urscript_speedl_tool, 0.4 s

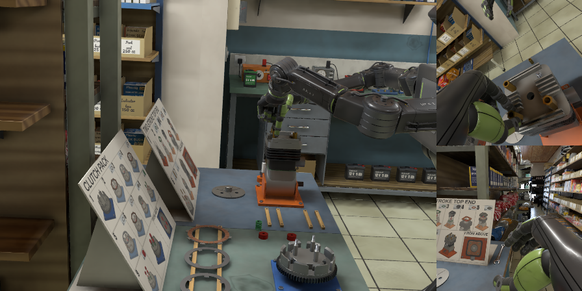R 217 396 1910, -48 62 -61, -85 -49 18, 47, tips 15 16 124, 21 78 126, 4 78 126, -13 78 122, -28 80 109. L 193 386 1565, 1 100 0, 14 0 -99, 1, tips 17 -35 124, 16 -57 126, 6 -44 69, -10 -40 61, -21 -40 55. Base. Camera 611, 1 27 96, 100 -5 0

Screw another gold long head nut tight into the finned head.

speedl(in_tool([-0.001, 0.000, -0.001, 0.00, 0.00, 0.00]), a=5) # right
rq_move(131) # right
set_thumb([0.000, 0.000, 0.000]) # right
set_index([0.000, 0.000, 0.000]) # right
set_middle([0.000, 0.000, 0.000]) # right
set_ring([0.000, 0.000, 0.000]) # right
set_little([0.000, 0.000, 0.000]) # right
speedl(in_tool([0.001, -0.001, 0.001, 0.00, -0.01, 0.96]), a=5) # left
rq_move(255) # left
set_thumb([-0.003, 0.056, 0.021]) # left
set_index([-0.012, -0.058, 0.024]) # left
set_middle([0.000, -0.001, 0.001]) # left
set_ring([0.000, 0.000, 0.001]) # left
set_little([-0.003, 0.001, 0.001]) # left
set_base([0.000, 0.000, 0.000])
